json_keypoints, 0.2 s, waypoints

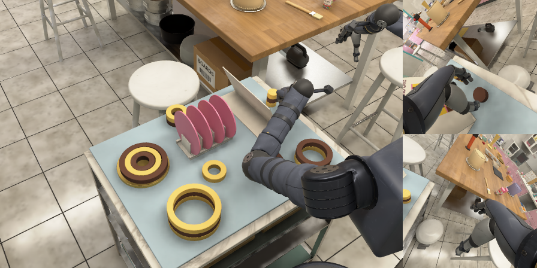R 660 -230 262, 0 0 -100, 100 0 0, 96, tips 15 -12 123, 21 106 124, 4 106 125, -13 107 122, -28 104 102. L 615 -9 65, 0 0 -100, -98 20 0, 52, tips 16 -14 124, 24 -80 125, 6 -81 126, -10 -40 66, -22 -40 58. Base. Camera -323 652 1128, 64 -21 -74, -31 -95 0
{"right": {"points": [660.0, -230.3, 382.3, 602.0, -230.3, 262.3, 718.0, -230.3, 262.3], "thumb": [15.0, -12.0, 123.1], "index": [21.1, 105.6, 124.2], "middle": [4.0, 106.3, 125.3], "ring": [-12.5, 106.7, 121.6], "little": [-28.1, 104.4, 102.2]}, "left": {"points": [614.5, -8.4, 185.2, 579.6, -1.4, 65.2, 649.6, -16.0, 65.3], "thumb": [15.5, -13.8, 124.3], "index": [23.9, -80.1, 125.3], "middle": [5.9, -80.6, 125.7], "ring": [-9.8, -40.2, 65.9], "little": [-21.7, -40.0, 58.2]}, "base": [0.0, 0.0, 0.000]}

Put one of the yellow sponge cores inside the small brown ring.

{"right": {"points": [660.2, -230.2, 382.2, 602.2, -230.2, 262.2, 718.2, -230.2, 262.2], "thumb": [14.9, -12.0, 123.1]}, "left": {"points": [648.5, -1.7, 222.0, 613.8, 5.9, 102.0, 683.4, -9.9, 102.1], "thumb": [15.6, -13.7, 124.3], "index": [23.8, -79.6, 125.3], "middle": [5.9, -81.2, 125.6], "ring": [-9.8, -39.9, 65.6], "little": [-21.8, -40.1, 58.1]}, "base": [0.0, 0.1, 0.000]}
